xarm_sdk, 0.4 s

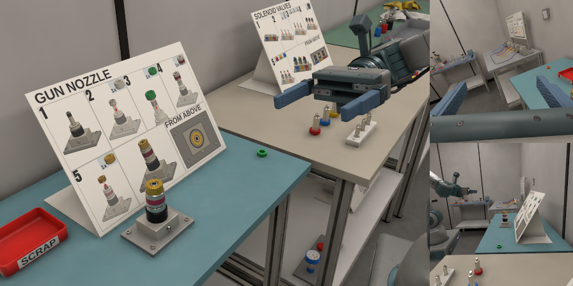R 312 46 303, 38 92 -7, 90 -39 -20, 110. Camera 206 574 547, 39 -77 -51, -89 -45 0
arm.set_servo_cartesian([312.2, 45.9, 302.9, -108.8, -77.5, -4.1])
arm.set_gripper_position(850)

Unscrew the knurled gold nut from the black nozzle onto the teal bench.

arm.set_servo_cartesian([332.1, 50.6, 298.3, -115.9, -76.6, 2.8])
arm.set_gripper_position(541)
